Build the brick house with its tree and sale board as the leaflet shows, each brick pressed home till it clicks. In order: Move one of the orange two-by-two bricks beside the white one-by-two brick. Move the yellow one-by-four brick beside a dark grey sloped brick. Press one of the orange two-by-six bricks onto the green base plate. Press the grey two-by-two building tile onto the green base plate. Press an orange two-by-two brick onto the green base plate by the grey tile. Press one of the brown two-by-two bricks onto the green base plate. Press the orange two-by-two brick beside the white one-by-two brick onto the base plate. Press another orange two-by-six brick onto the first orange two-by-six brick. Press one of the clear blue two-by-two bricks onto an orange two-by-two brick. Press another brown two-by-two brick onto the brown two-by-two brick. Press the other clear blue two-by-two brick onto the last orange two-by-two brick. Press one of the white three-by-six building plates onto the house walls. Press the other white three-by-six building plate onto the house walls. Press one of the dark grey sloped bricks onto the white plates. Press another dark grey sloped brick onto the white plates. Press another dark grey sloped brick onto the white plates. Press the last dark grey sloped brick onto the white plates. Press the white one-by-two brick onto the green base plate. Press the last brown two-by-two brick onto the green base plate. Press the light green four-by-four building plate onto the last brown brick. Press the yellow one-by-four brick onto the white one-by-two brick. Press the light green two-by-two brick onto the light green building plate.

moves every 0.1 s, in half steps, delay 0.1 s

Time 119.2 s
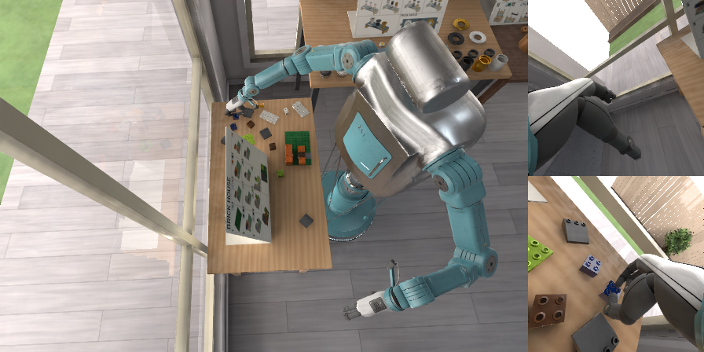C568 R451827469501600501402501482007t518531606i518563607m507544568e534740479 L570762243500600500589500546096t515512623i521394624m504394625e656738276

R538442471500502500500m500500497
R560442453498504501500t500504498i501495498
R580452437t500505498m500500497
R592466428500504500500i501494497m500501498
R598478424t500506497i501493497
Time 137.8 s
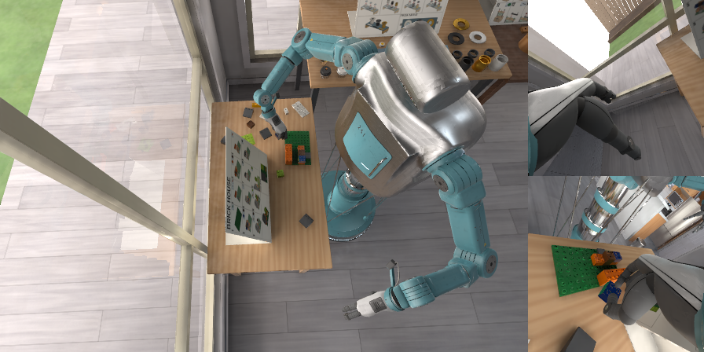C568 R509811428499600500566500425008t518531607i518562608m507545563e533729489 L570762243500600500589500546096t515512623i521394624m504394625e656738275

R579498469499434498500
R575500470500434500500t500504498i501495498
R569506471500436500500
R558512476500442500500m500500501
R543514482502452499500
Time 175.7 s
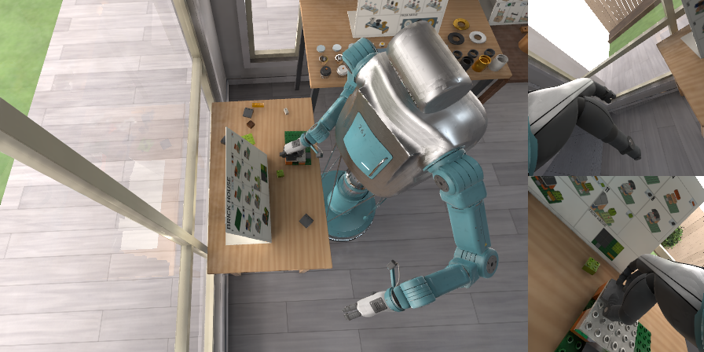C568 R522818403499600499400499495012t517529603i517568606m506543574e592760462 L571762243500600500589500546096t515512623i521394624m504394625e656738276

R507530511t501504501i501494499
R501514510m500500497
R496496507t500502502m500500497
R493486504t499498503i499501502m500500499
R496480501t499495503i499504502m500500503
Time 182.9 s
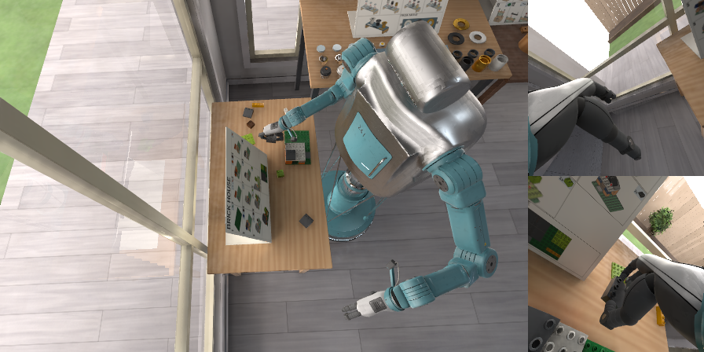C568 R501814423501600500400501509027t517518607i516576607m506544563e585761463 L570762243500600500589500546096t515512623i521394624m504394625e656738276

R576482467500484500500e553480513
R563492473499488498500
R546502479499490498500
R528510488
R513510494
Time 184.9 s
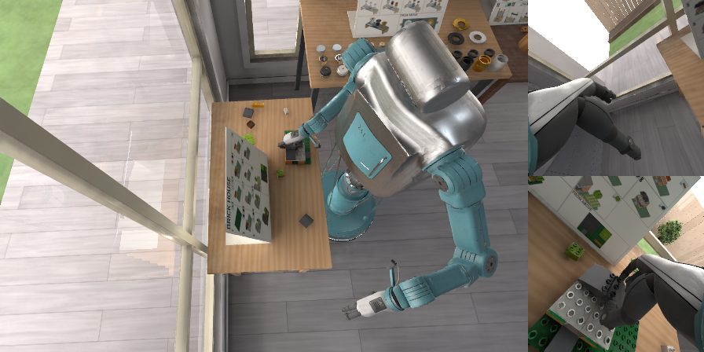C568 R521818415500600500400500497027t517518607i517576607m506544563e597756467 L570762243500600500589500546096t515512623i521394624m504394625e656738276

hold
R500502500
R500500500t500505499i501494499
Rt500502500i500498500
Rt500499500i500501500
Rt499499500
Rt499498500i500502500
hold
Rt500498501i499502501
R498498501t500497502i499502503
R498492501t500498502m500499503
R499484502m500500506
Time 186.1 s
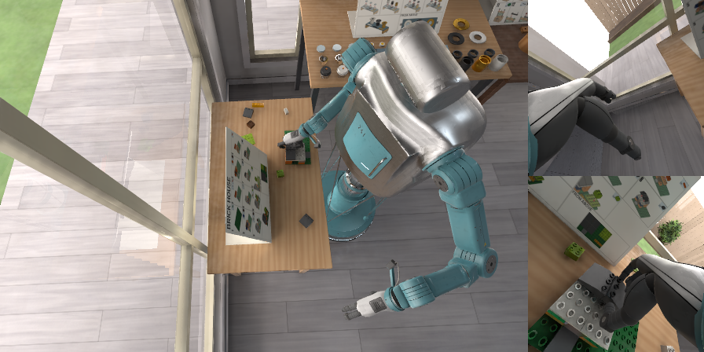C568 R521818415500600500400500497033t516514608i516580610m506544563e597756467 L570762243500600500589500546096t515512623i521394624m504394625e656738276

R500478506t500503498i500497498m500499511
R501484512500498500500t501509497i501491497
R501492518t502512498i502488498
R500502516500498500500t500504500i500500499
R499508513t500502499i500498499m500500499
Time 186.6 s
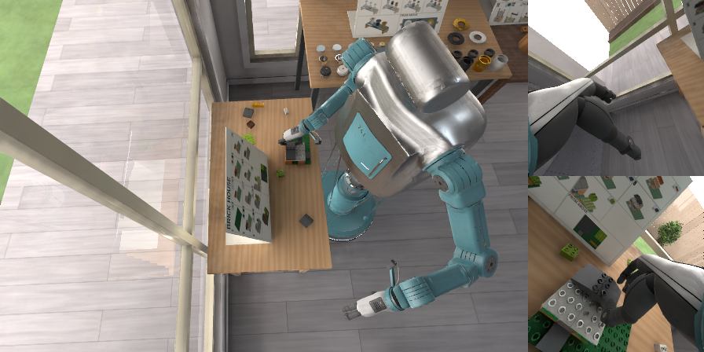C568 R521814418500600500400500496019t517523607i517571608m506543574e597755470 L570762243500600500589500546096t515512623i521394624m504394625e656738276

Rt500499500i501497500m500501500
Rt500501499
Rt500503500i500496500m500500501
Rt500502499m499500500
Rt500505499i500496498m500500497
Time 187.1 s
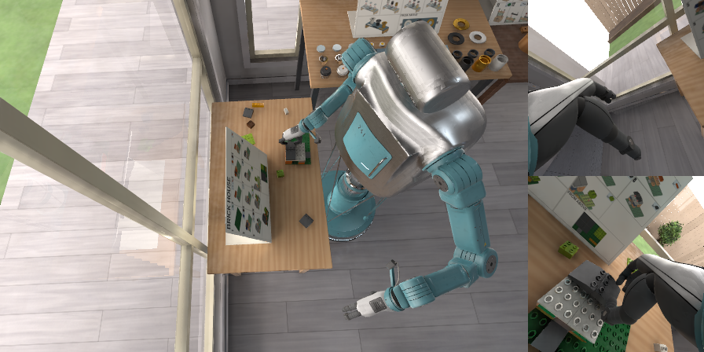C568 R521815419500600500400500496016t517524606i517568608m506544574e597754471 L570762243500600500589500546096t515512623i521394624m504394625e656738276

Rt500501500i500499500m500500499
Rt500501500i500498500
R500504500t501499501i500502501m500500502
R500508500
R500512500
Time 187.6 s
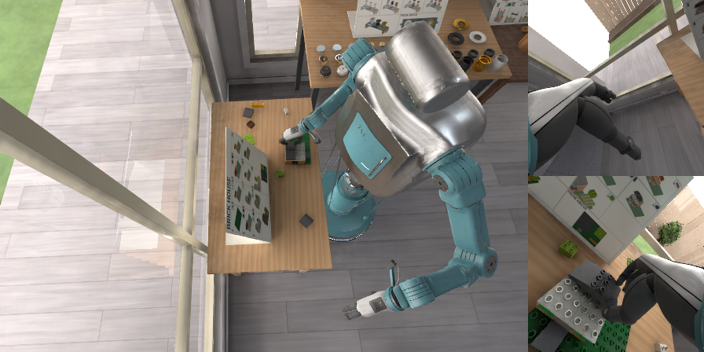C568 R521816419500600500400500496014t517526606i517567607m506544574e597754471 L570762243500600500589500546096t515512623i521394624m504394625e656738276

R502518501
R505524503
R507526502t500500501i499502502
R509530504i499502503
R511530503
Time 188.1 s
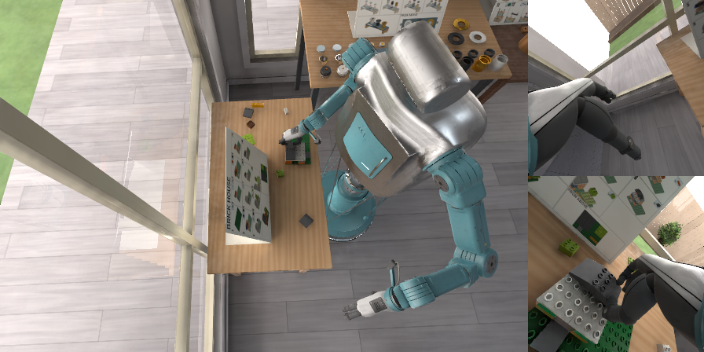C568 R521818419499600499400499496013t517527605i518567605m506544574e597754471 L571762243500600500589500546096t515512623i521394624m504394625e656738276

R511534503i499502504
Ri499502503
Rt501501501i500499502m500500499
Rt500504501i500496501m500500497
Rt501505500i501495500
R509528502i500495501m500500497
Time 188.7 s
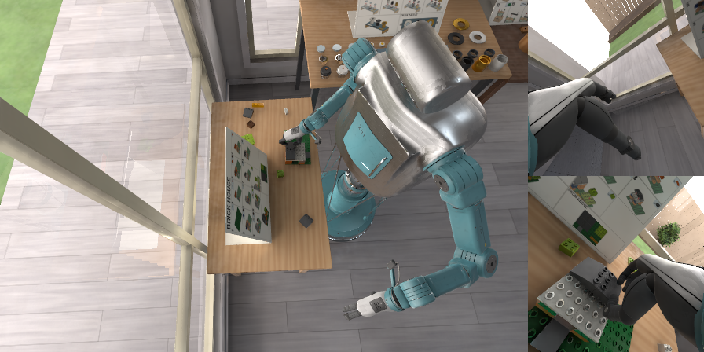C568 R521818420498600499400498496011t517529603i518567604m506544573e598754471 L571762243500600500589500546096t515512623i521394624m504394625e656738276

R503512497m500500497
R498494494
R498486494t501498502i500501503m500500499
R497478497t499495502i499504502m500500502
R497466503t498488503i498511502m500499504
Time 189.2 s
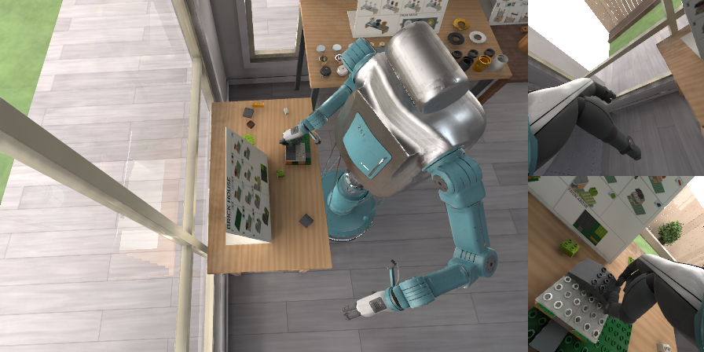C568 R521817419500600500400500496005t518533604i518563605m506544569e598754470 L570762243500600500589500546096t515512623i521394624m504394625e656738275

R492452508500504500500t498483504i498515503m500500505e491494513
R476444527500508500500t498485504i498513504
R455444549500508500500t499491503
R434464572500510500500i499503502
R420488588502510499500
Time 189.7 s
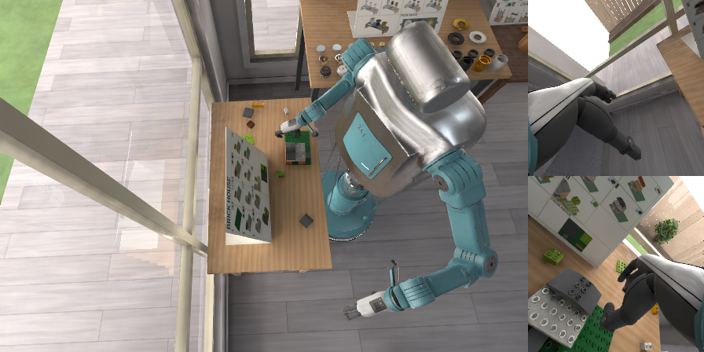C568 R516805425500600500400500500032t515514609i515580610m506544574e594752475 L571762243500600500589500546096t515512623i521394624m504394625e656738276

R414508596502510499500
R412516596500510500500e444482538
R412520596501512502500e443482534
R414522596501512502500
R414526596501510502500
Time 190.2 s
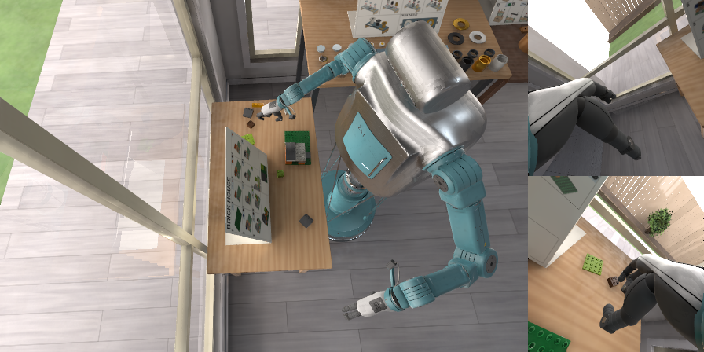C568 R494806449501600500400501510034t515513610i515581611m506544574e579748486 L570762243500600500589500546096t515512623i521394624m504394625e656738276

R415530593500510500500
R420536588500510500500
R428544579501512502500
R448552560501510502500
R469554537502508501500
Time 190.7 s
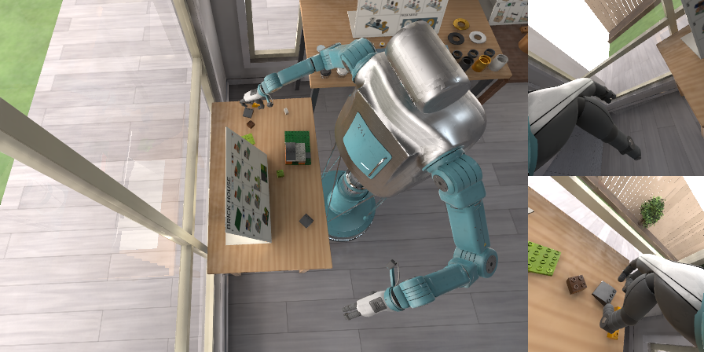C568 R472815473500600500402501520034t515513610i515581611m506544574e563746488 L570762243500600500589500546096t515512623i521394624m504394625e656738275

R486544518
R497530505500502500500
R500514500500502500500
hold
hold
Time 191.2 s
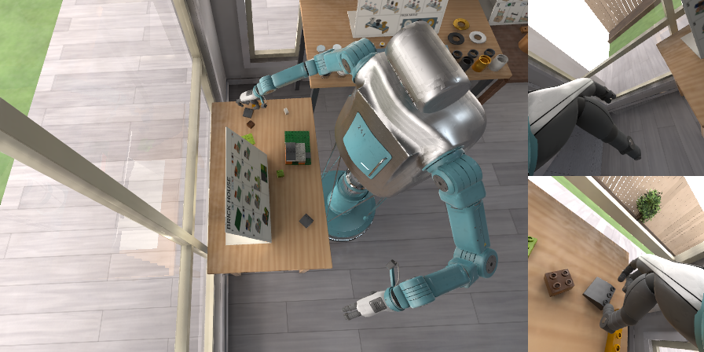C568 R468824478500600500403500524034t515513610i515581611m506544574e558749483 L570762243500600500589500546096t515512623i521394624m504394625e656738275

hold
R499508488
R497518480
R498522484
R498522494
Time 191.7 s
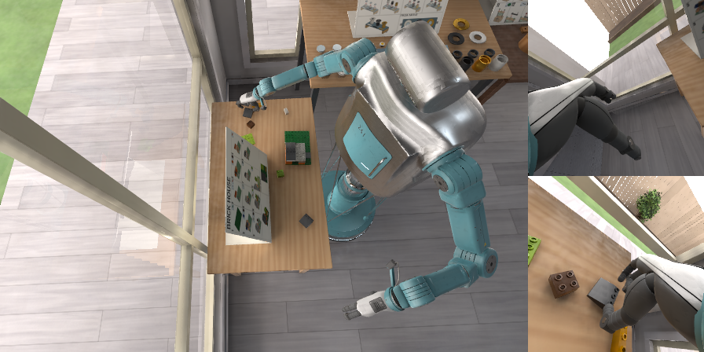C568 R468826476500600500403500524034t515513610i515581611m506544574e558750481 L570762243500600500589500546096t515512623i521394624m504394625e656738276

R500520500
R500516500
R500510500
R501508502t501503497i501497496
Rt501505496i501495496
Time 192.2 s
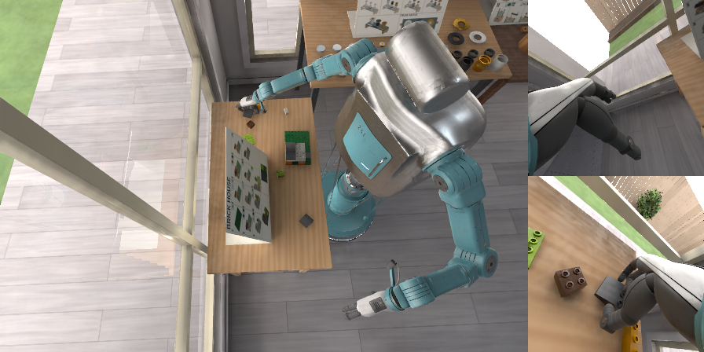C568 R467831475500600500403500524034t515513610i515581611m506544574e556752479 L570762243500600500589500546096t515512623i521394624m504394625e656738276

hold
Rt500504499i500496500
Rt499501500i500497499
Rt500503500i501494499m500500497
Rt500507499i501492497
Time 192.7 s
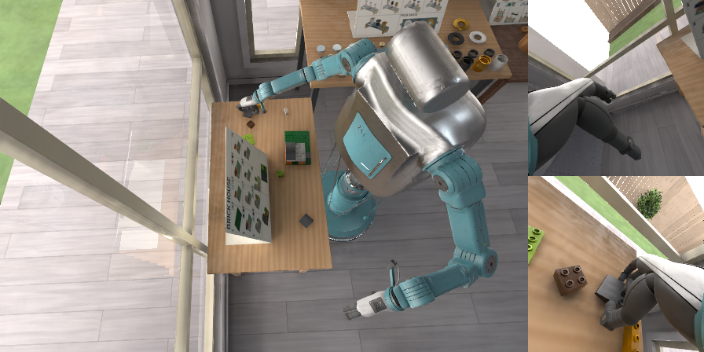C568 R467831475500600500403500524028t516517607i516576608m506544574e556752479 L570762243500600500589500546096t515512623i521394624m504394625e656738276

Rt501507499m500500497
Rt501509498i501492498m500500497
R500494500m500500497
R499486498m500500497
R503472495501500502500m500500497
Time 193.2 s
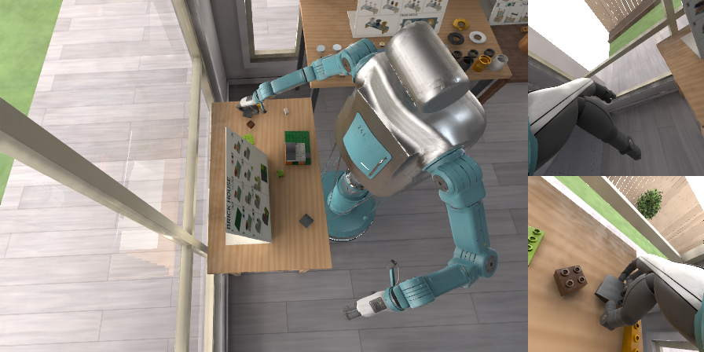C568 R467831475500600500403500524027t516518607i516575607m506544570e556752479 L570762243500600500589500546096t515512623i521394624m504394625e656738276

R505458488501498502500
R514446474501494504500m500500497
R519438456501492504500
R531436432501492504500m500500497e536496511
R539438413501492504500e537504500
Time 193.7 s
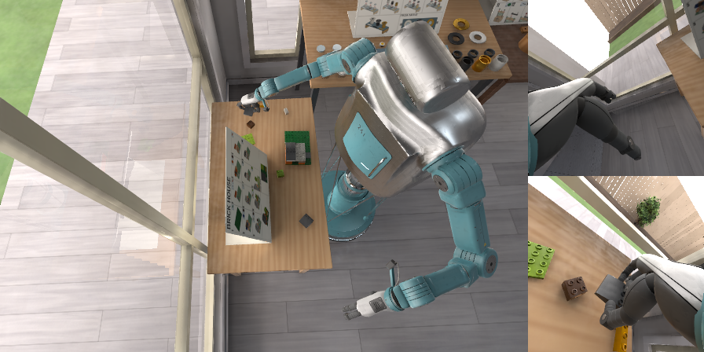C568 R470819470497600501402497521026t516518607i516575607m506544565e562750483 L570762243500600500589500546096t515512623i521394624m504394625e656738276

R547448396501492504500e538516486
R553456388499492504500m500501499e536524472
R559464389499492504500e539524467
R568468393501492504500e542524464
R581474400501492504500
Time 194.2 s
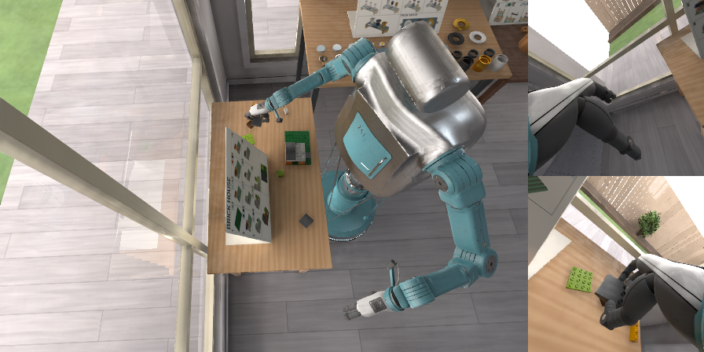C568 R482806444493600501401493513027t516518607i516575607m506545563e573754478 L570762243500600500589500546096t515512623i521394624m504394625e656738276

R591480407501490504500
R600488417499490504500
R608492425499492504500e583498471
R612500432501492504500e589486476
R612506441502492506500e586476481
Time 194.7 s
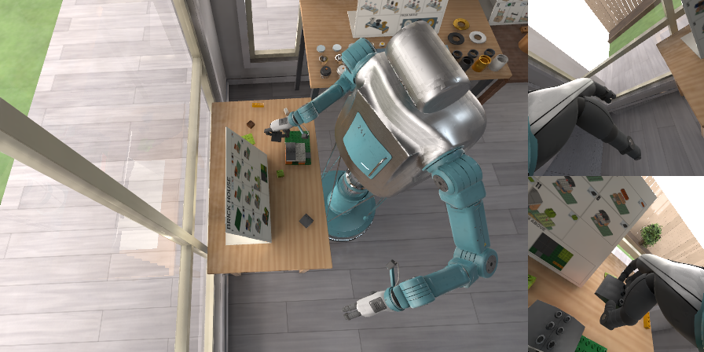C568 R507800420488599501401488506027t516518607i516575607m506545563e590757469 L570762243500600500589500546096t515512623i521394624m504394625e656738276

R601516450500490506500e561474502
R584524459499490504500e541478508
R563534471499492502500e529484500
R542538480501494502500e522488496
R522534490501496502500e510496497
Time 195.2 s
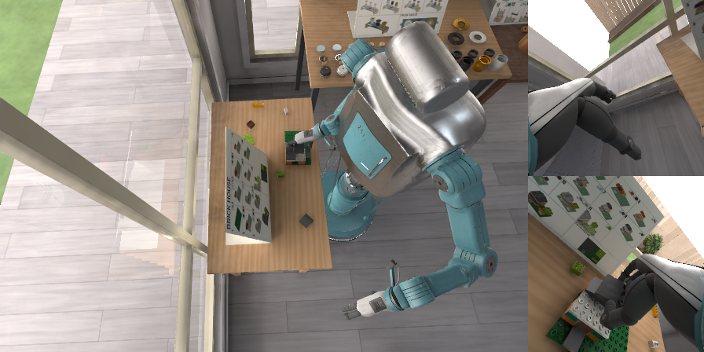C568 R531805408483599500401483498027t516518607i516575607m506545563e606752467 L570762243500600500589500546096t515512623i521394624m504394625e656738275

R509524495
R502512499500498500500
R500504500
hold
hold
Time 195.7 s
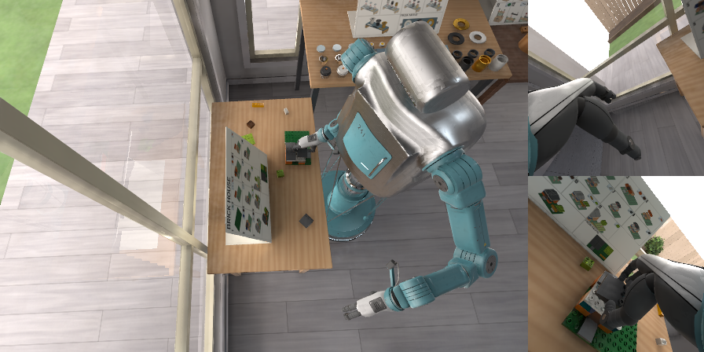C568 R534810406482598500402482496027t516518607i516575607m506545563e607751467 L570762243500600500589500546096t515512623i521394624m504394625e656738276

hold
R500510500500502500500e492502502
R499522498e486506502
R499526498500502500500e482508503
R498522499e483508505
R498516501e486506504
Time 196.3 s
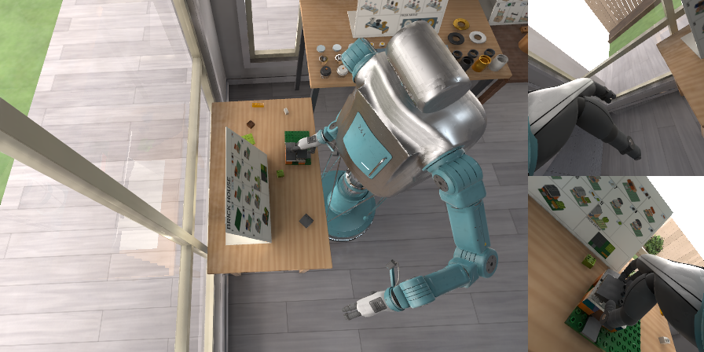C568 R534814406482598501402482497027t516518607i516575607m506545563e605752467 L570762243500600500589500546096t515512623i521394624m504394625e656738276

R496510501
R498506501
R500504500
R500504500
R500504500
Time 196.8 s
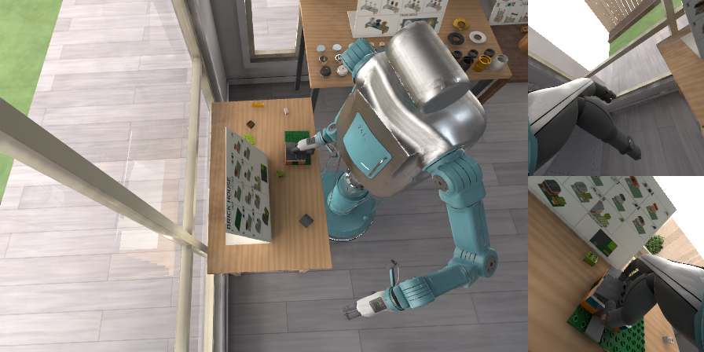C568 R533817406482598501402482497027t516518607i516575607m506545563e603753467 L570762243500600500589500546096t515512623i521394624m504394625e656738276

hold
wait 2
Rt500504499i500496499
Rt500499500i500499500
Ri500501500
Rt499498501i500501500
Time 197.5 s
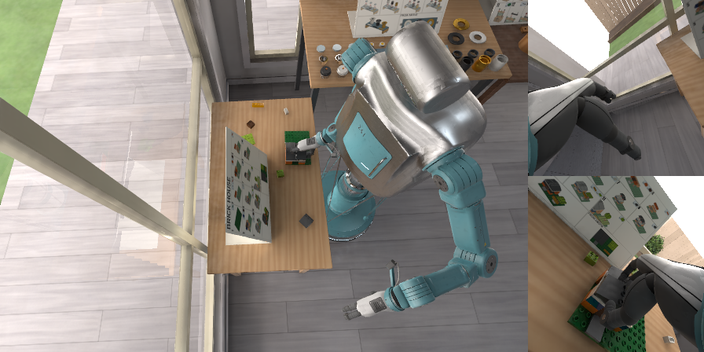C568 R533817406482598501402482497028t516517607i516576608m506545563e603753467 L570762243500600500589500546096t515512623i521394624m504394625e656738276

Rt499498501i500502500
hold
Rt500499500
hold
R500498500t500498502i499503503
R500496500
R498492501
R496490501
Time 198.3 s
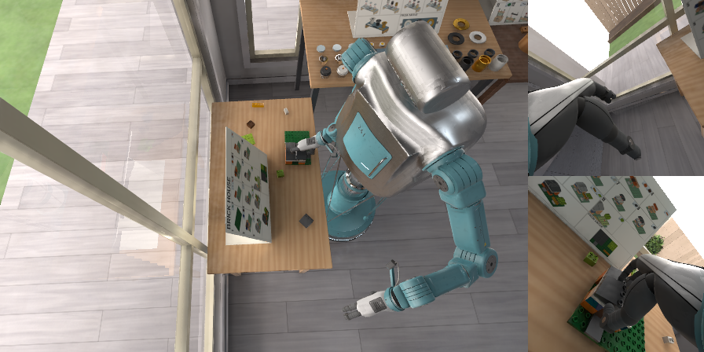C568 R533817406482598501402482497034t516513610i515581610m506545563e603753467 L570762243500600500589500546096t515512623i521394624m504394625e656738276

R495488497499500498500m500499504
R497488495500500494500i500499500m500500506
R497492490501500487500t500505497i501494497m500499511
R499496488499498482500t501511496i502488497
R497502490499498480500t502511497i502489498
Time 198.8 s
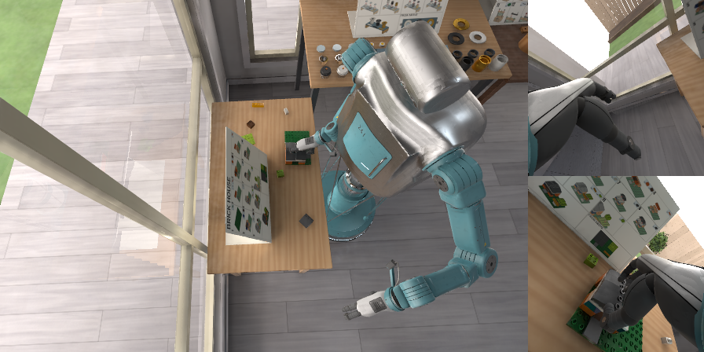C568 R533814405489599501401489497030t516515609i516578609m506544571e602754467 L570762243500600500589500546096t515512623i521394624m504394625e656738276

R499508496499498482500t500503499i500499499m500500501
R499508498499500488500t500502499i500499499m500500499
Rt500499500i500497500m499500500
R500502500t500501500m500500501
Rt501502500i500499500m500500501
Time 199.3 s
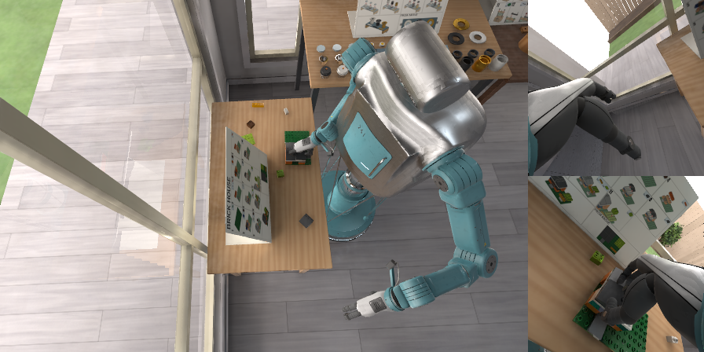C568 R533815404500600500400500496018t517523606i517569608m506543574e598756466 L570762243500600500589500546096t515512623i521394624m504394625e656738276

Rt500503499i500498499m500500499
Rt500501500i500499500m500500499
Ri500498500
Rt500503499i500496499m500500498
Rt500501500i500499500m500500501
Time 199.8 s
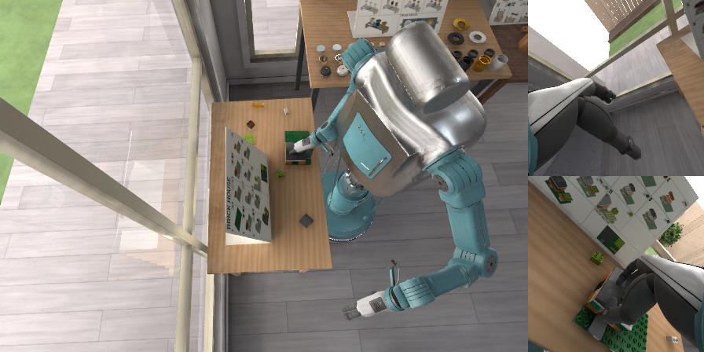C568 R533815404500600500400500496015t517525606i517567608m506543573e598756466 L570762243500600500589500546096t515512623i521394624m504394625e656738276

R500504500i500501500
R500510500502498499500
R502516501
R505520503
R505524505t501500501
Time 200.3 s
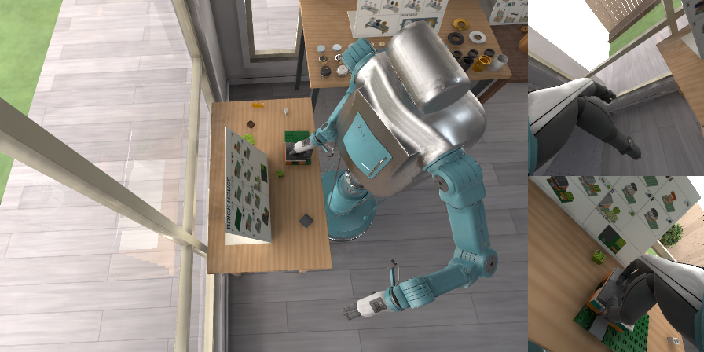C568 R533817403499600500400499495014t517526605i517567607m506543574e598756466 L571762243500600500589500546096t515512623i521394624m504394625e656738276

R506526507i500501501
R508530508i500500501
R508532508t500502501i500497500m500500498
Rt500504501i500495499m500500497
Rt500504502i500494500m500500497
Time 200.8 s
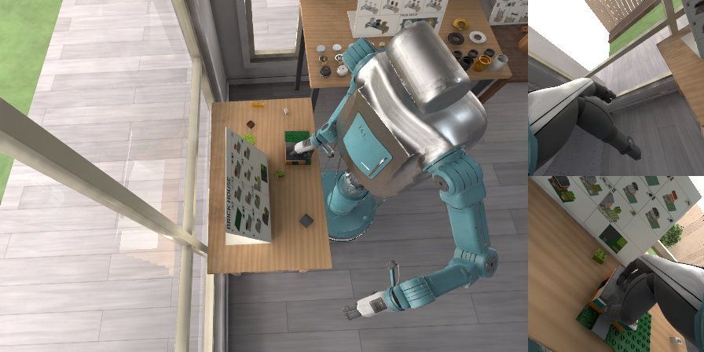C568 R534818403499600500400499495010t517529602i518567605m506543573e598756465 L571762243500600500589500546096t515512623i521394624m504394625e656738276

R505528511m500500497
Rt500501503i500498501m500500497
Rt500498504i500501502m500500497
R501516510t499496504i499503503m500500497
R498500507t499495504m500500497
R495488505i499504503m500500499
